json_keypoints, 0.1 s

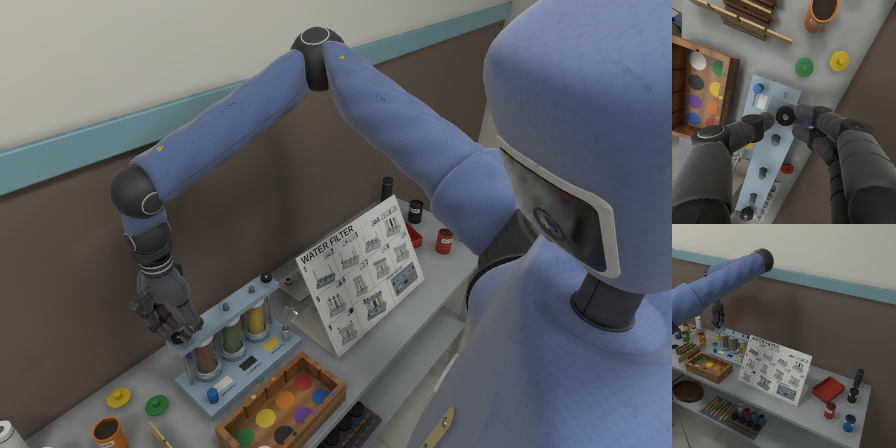R 717 -150 1077, -1 0 -100, 100 1 -1, 23, tips 0 -24 175, 15 22 177, -15 22 177. Base. Camera 148 288 1822, 33 -74 -58, -91 -42 2
{"arm": {"points": [717.2, -149.8, 1196.6, 694.8, -149.7, 1076.7, 738.2, -149.4, 1076.4], "thumb": [0.0, -23.6, 175.3], "index": [15.2, 22.4, 176.9], "middle": [-15.2, 22.4, 176.9]}, "base": [0.0, 0.0, 0.000]}

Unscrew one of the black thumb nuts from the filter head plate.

{"arm": {"points": [716.0, -149.5, 1184.6, 696.3, -149.5, 1064.7, 735.2, -149.2, 1064.6], "thumb": [0.0, -21.6, 176.3], "index": [15.2, 20.1, 177.8], "middle": [-15.2, 20.1, 177.8]}, "base": [0.1, -0.1, 0.000]}
